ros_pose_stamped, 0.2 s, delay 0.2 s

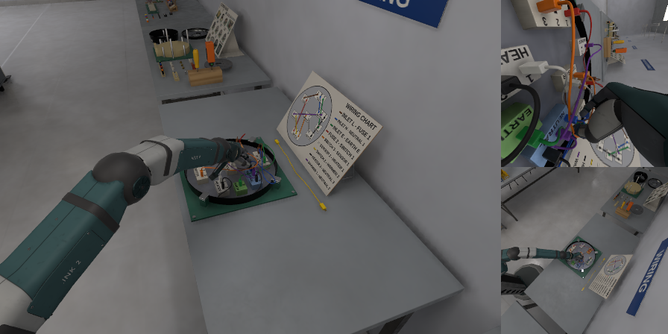R 718 -491 82, 7 -67 -74, 99 11 0, 10, tips 16 29 124, 16 64 125, 6 44 72. Base. Camera -104 -353 766, 75 -13 -65, -17 -99 0
pose: {position: {x: 0.7179, y: -0.4906, z: 0.0824}, orientation: {x: 0.621, y: 0.696, z: -0.241, w: 0.268}}
gripper: {position: 0.0096}
thumb: {thumb_x: 0.0155, thumb_y: 0.0293, thumb_z: 0.1240}
index: {index_x: 0.0157, index_y: 0.0641, index_z: 0.1249}
middle: {middle_x: 0.0062, middle_y: 0.0438, middle_z: 0.0718}
base: {forward: 0.0000, left: 0.0000, turn_left: 0.000}

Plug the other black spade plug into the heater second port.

pose: {position: {x: 0.7174, y: -0.4809, z: 0.0933}, orientation: {x: 0.622, y: 0.697, z: -0.238, w: 0.266}}
gripper: {position: 0.0097}
thumb: {thumb_x: 0.0145, thumb_y: 0.0293, thumb_z: 0.1240}
index: {index_x: 0.0147, index_y: 0.0641, index_z: 0.1249}
middle: {middle_x: 0.0062, middle_y: 0.0438, middle_z: 0.0738}
base: {forward: -0.0001, left: 0.0000, turn_left: 0.000}
